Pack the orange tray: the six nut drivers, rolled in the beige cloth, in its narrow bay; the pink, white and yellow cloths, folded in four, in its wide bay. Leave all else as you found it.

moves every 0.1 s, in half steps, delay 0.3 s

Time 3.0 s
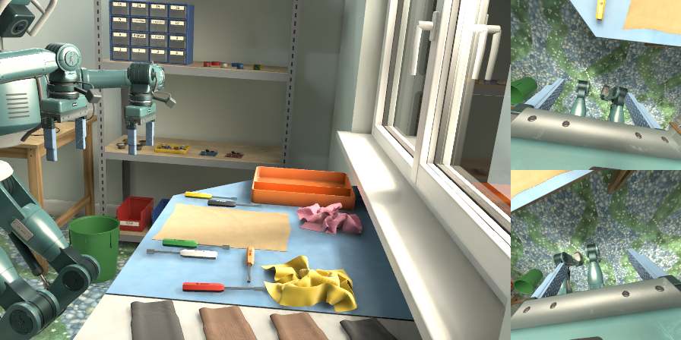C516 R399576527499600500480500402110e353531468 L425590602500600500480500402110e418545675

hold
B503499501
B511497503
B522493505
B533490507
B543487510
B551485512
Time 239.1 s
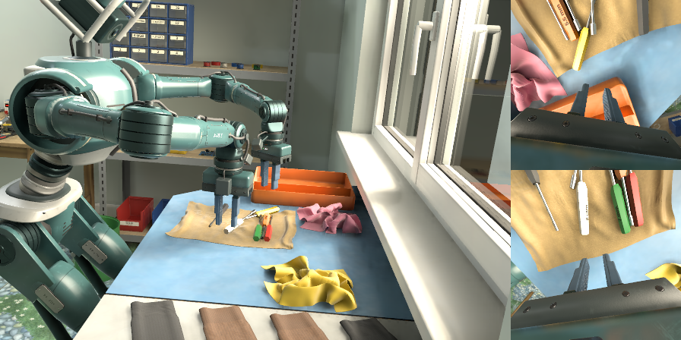C516 R492613523500600500597500476026e461544458 L519610590502600502426500567027e479546652

R507506545500514500500 L500500500500500500500
R507506542500512500500
R508504537500510500500
R506504531500508500500
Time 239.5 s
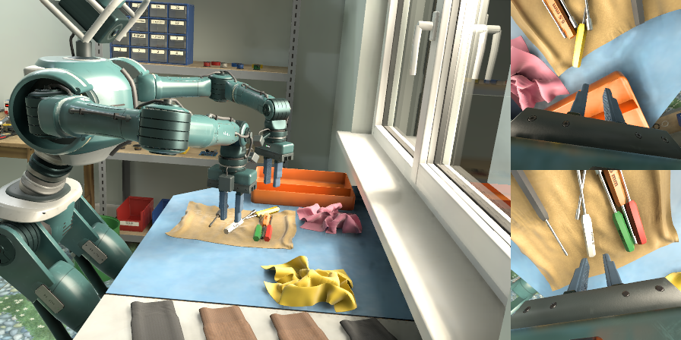C516 R495615535500600500593500463026e467544467 L521608592500600500432500574027e478546653

R502502519502506499500
hold
R499500498500500500500
hold
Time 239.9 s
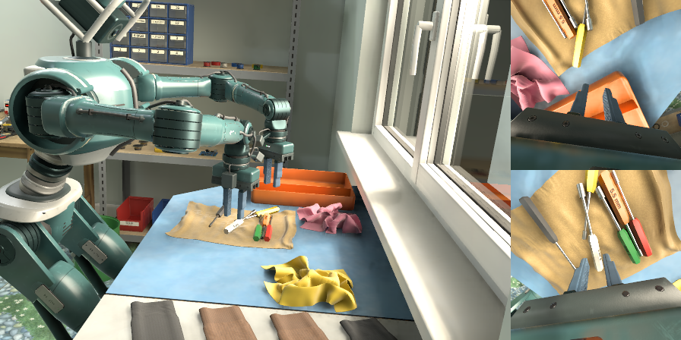C516 R496616543500600500590500457026e471546474 L521608592500600500432500573027e478546653

R500502500
R502508499
R500518497
R500524497500502500500
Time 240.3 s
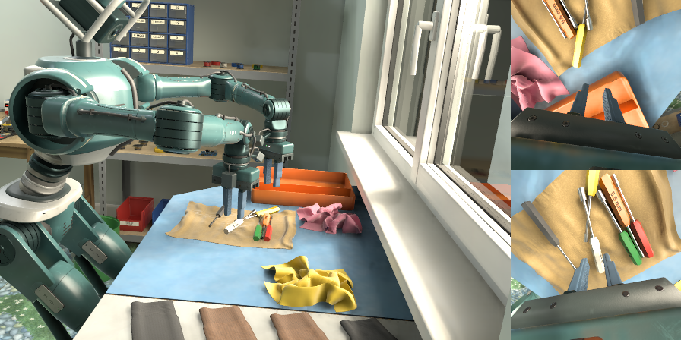C516 R496616544500600500589500455026e471546475 L521608592500600500432500573027e478546653

R500524497
R500522497
R500520497500502500500
R502512499
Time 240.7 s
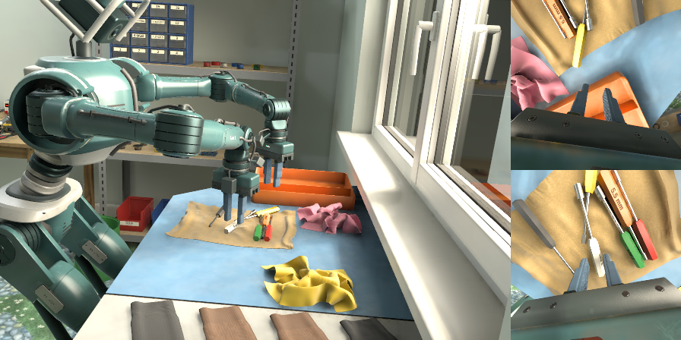C516 R496620544500600500589500454026e471548475 L521608592500600500432500573027e478546653

R500504500
R500500500
hold
R500500500500500500490
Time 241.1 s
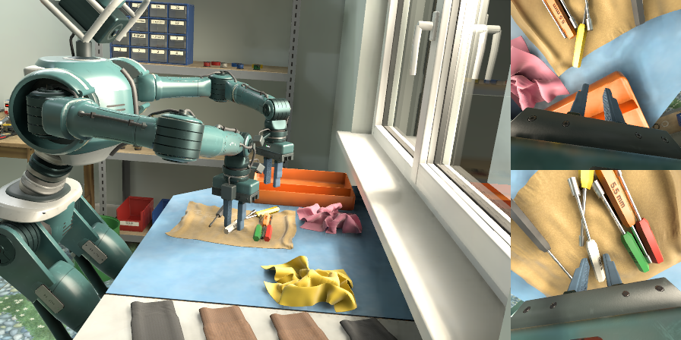C516 R496623544500600500588500453026e471550475 L521608592500600500432500573027e478546653

R500500500500500500490
R500500500500500500490
R500500500500500500491
R500500500500500500491
R500500500500500500492
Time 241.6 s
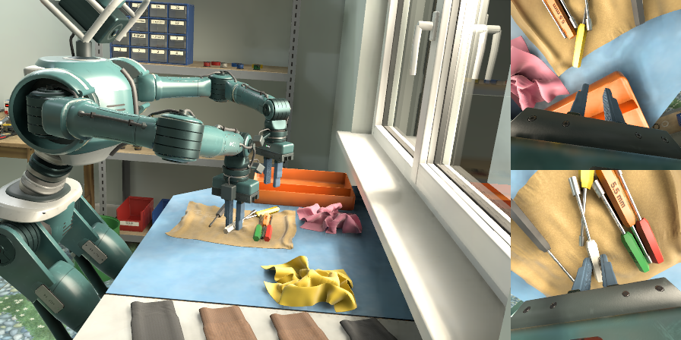C516 R496623543500600500589500453018e471550475 L521608592500600500432500573027e478546653

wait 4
R500488500e502486499
R500478497
R500474497
R500476497
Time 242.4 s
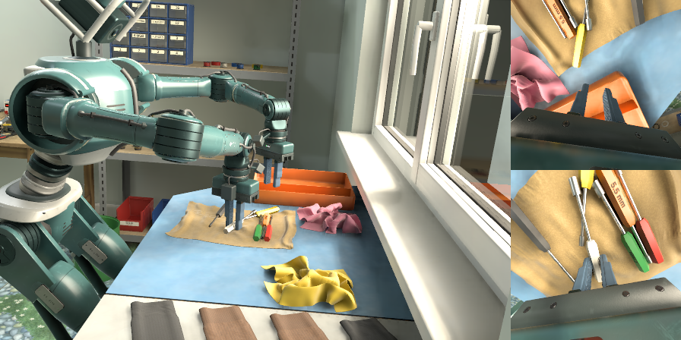C516 R496623543500600500589500453016e471550475 L521608592500600500432500573027e478546653

R502478496
R502480496
R503482498
R506486495500498500500
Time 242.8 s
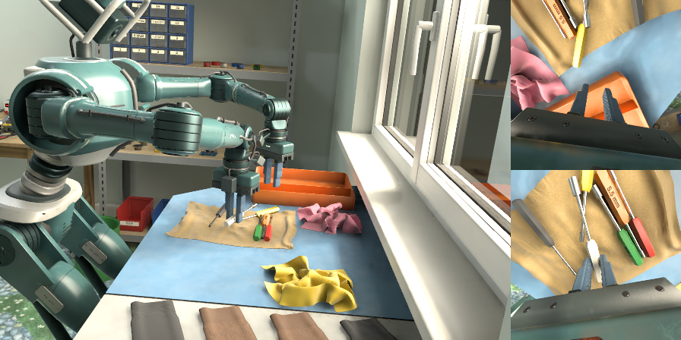C516 R496618543500600500588500453016e471546474 L521608592500600500432500573027e478547653

R512490493500494500500
R518494491500488500500
R527496489498482501500
R534498489497478500500
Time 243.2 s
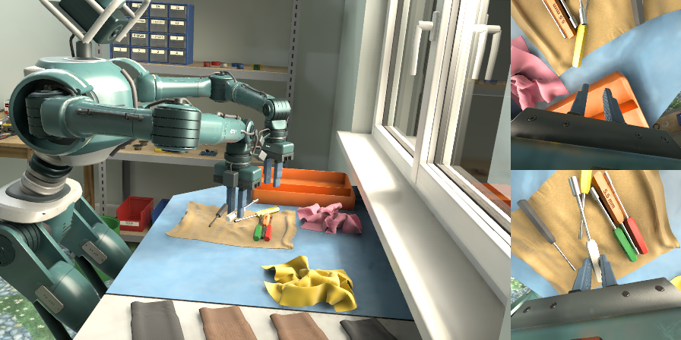C516 R497614542500600500589500455016e470545473 L521608592500600500432500573027e478547653

R539498488497474500500
R540498487497472500500
R537498487497474500500
R534498489497476500500e505492514
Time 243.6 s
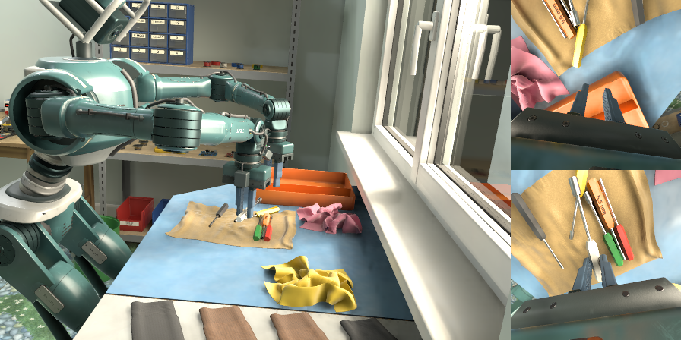C516 R504613539500600499595500468016e470545473 L521608592500600500432500573027e478547653

R528498491500480500500
R521498494500484500500
R510502497
R504506499
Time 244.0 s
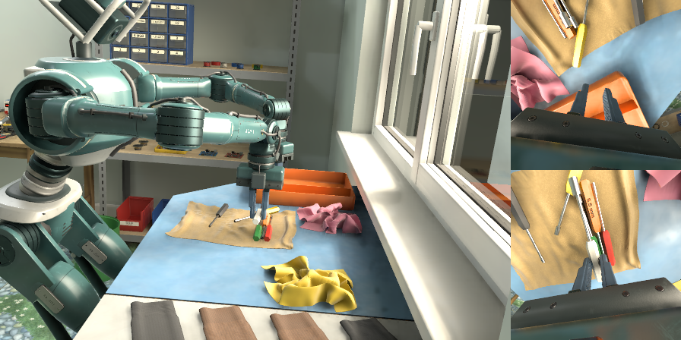C516 R511613537499600497599500485016e471544476 L521608592500600500432500573027e478547653

R500512500
R500512500
R500508500
hold
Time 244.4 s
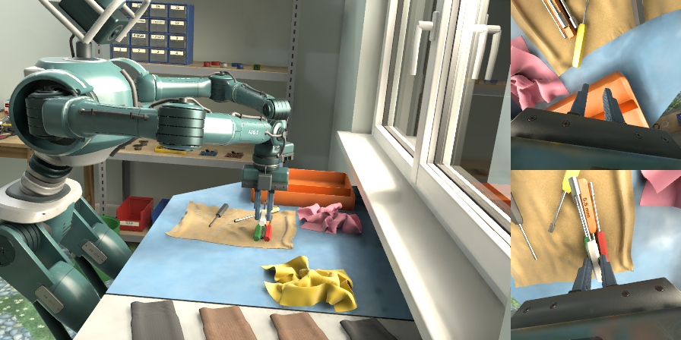C516 R514614536500600497600500492016e472545477 L521608592500600500432500573027e478547653

hold
hold
R500504500
R500508500
R502512499
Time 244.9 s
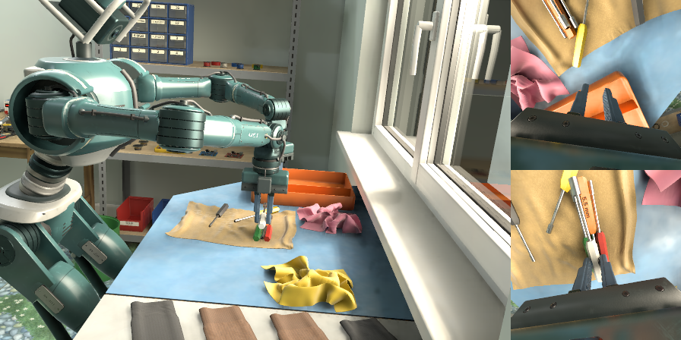C516 R514616536500600497600500492016e472546477 L521608592500600500432500573027e478547653

R502512499
R502512499
R502512499
hold
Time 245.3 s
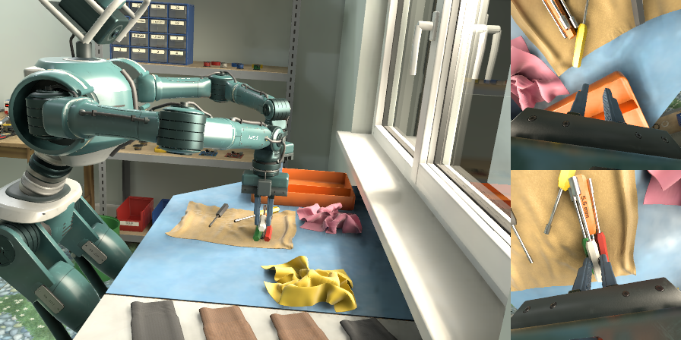C516 R514617536500600497600500492016e472547477 L521608592500600500432500573027e478547653

hold
hold
R500500500500500500510
R500500500500500500507
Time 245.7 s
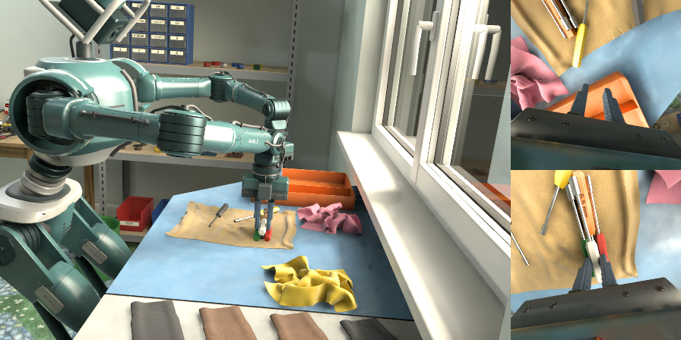C516 R514619536500600497600500492016e472548477 L521608592500600500432500573027e478547653

hold
hold
hold
hold
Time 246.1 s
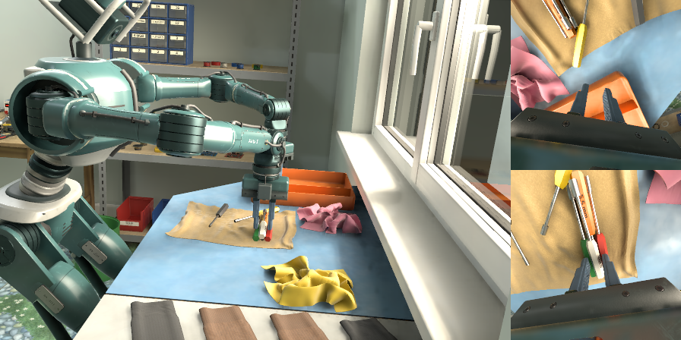C516 R514619536500600497600500492023e472548477 L521608592500600500432500573027e478547653

R499486498 L502500499
R500474497 L500500497
R501470494 L499500496
R498474494 L500500493
R500476493 L500500493
R500480490500498500503 L498500491
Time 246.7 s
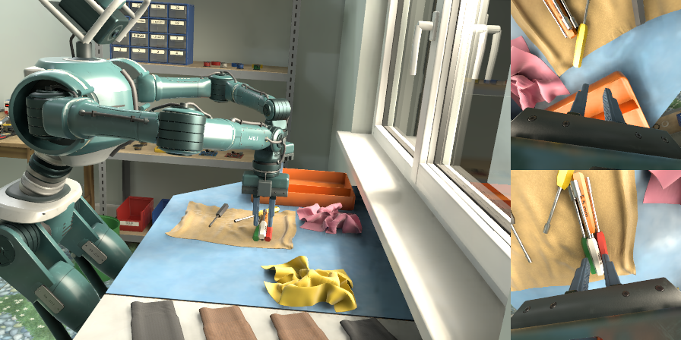C516 R514617535500600497600500492023e472547476 L521608592500600500432500573027e478547652

R499486483 L499504488
R502492473500500500500 L501506484e504496489
R503494465 L501508482500502500500
R503496458502500499503 L500510477
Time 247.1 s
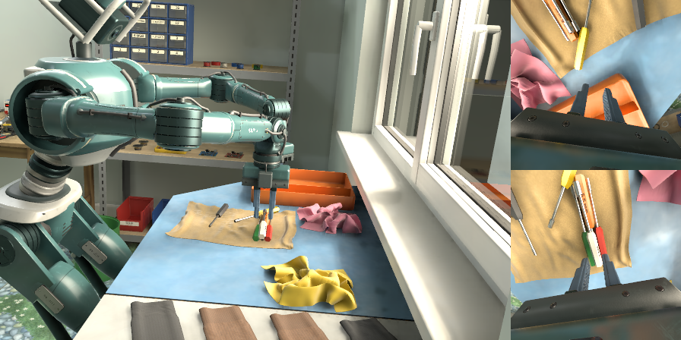C516 R514612534500600497600500492023e471544475 L521608590500600500432500573027e479547651

R505496451503500500500 L499514476500502500500
R506494445503500500503e482496466 L501516474500502500500
R505496441e478490464 L499518473500502500500
R506498438 L498518471500502500500
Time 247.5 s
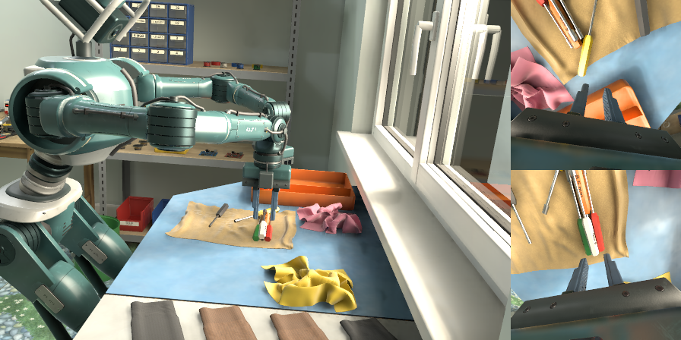C516 R515610526500600498600500493029e468543469 L521610586500600500433500574027e480547648

R508498434503500500500 L500518470500502500500
R508496434 L500516470
R503498458 L500512480500502500500
R502500486500500500503
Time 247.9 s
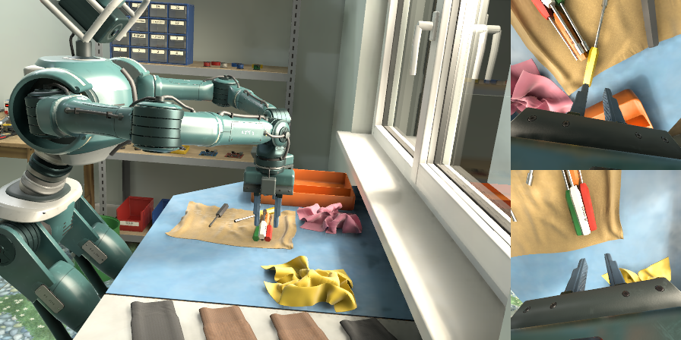C516 R516609515500600499600500493032e463542461 L521614581500600500434500575027e482549643

hold
hold
hold
hold
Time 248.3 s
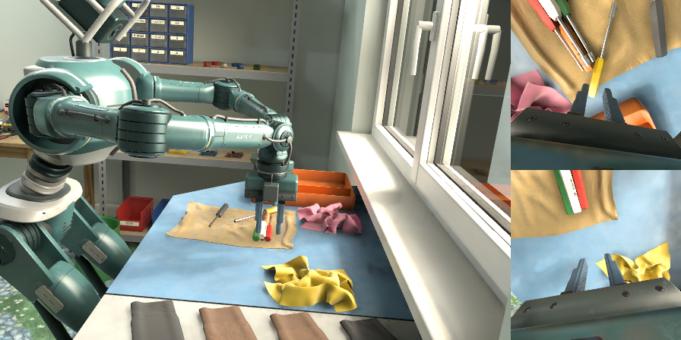C516 R517608504500600501600500493035e459543456 L521616576500600500435500576027e483551639

L500508500
L500516500
L500522500
L502524499
L502522499
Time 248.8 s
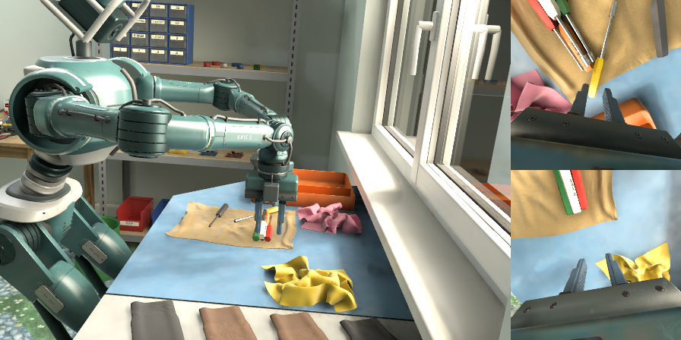C516 R517609504500600501600500493035e459543456 L521618576500600500435500576027e483551639

L502518499
L500510500
L500504500
hold
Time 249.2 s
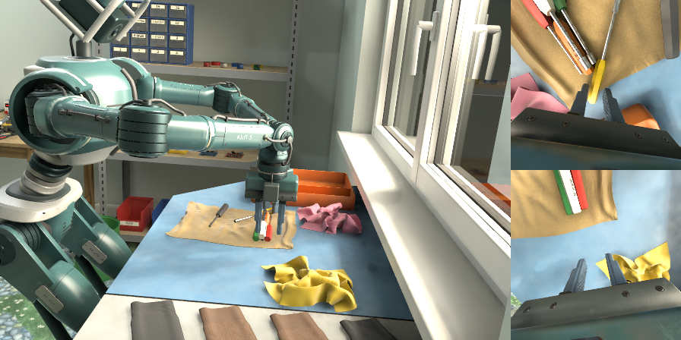C516 R517608504500600501600500493035e459543456 L521622575500600500435500576027e483553638

hold
L500500500500500500473
hold
hold
hold
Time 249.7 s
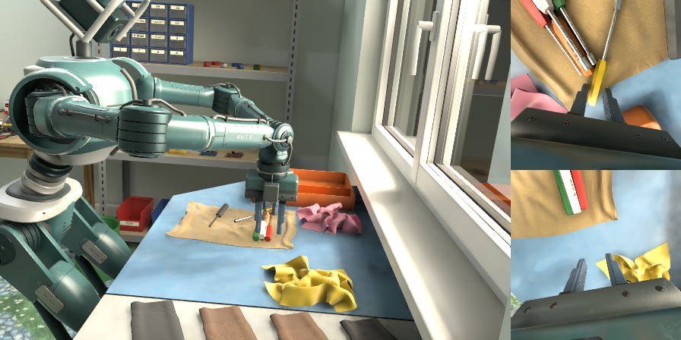C516 R517608504500600501600500493035e459543456 L521623575500600500435500576027e483554638

hold
hold
L498488501
L497476502
L497472502
